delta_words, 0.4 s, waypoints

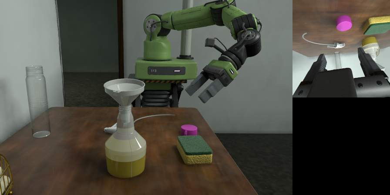R 154 165 693, -72 67 -19, 26 0 -97, 80. Camera 285, 0 25 97, 100 -1 0

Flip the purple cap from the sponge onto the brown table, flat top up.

done
